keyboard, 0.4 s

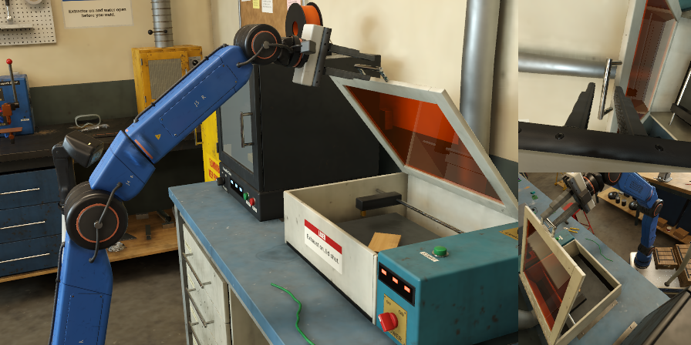R 241 128 1271, 91 25 34, -23 97 -9, 34. Camera 641, -1 28 96, 100 4 0

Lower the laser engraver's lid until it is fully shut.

> d2 f1 x34
